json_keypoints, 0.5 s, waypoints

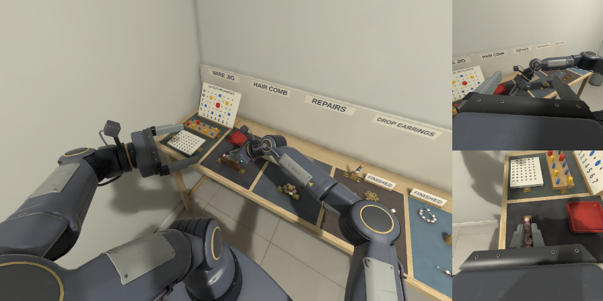R 395 403 73, -16 71 -68, 97 23 0, 16. L 183 367 320, 95 -30 -11, -32 -94 -12, 110. Base. Camera 27 59 645, 48 48 -73, 71 -70 0
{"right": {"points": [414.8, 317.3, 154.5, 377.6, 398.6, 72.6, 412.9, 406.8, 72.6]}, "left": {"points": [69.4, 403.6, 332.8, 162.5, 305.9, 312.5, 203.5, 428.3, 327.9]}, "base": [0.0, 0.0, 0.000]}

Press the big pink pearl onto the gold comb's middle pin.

{"right": {"points": [415.1, 317.6, 148.6, 385.8, 400.8, 66.6, 405.3, 405.3, 66.6]}, "left": {"points": [69.9, 404.6, 333.5, 162.1, 306.0, 312.9, 204.2, 428.1, 327.5]}, "base": [-0.2, 0.8, 0.000]}
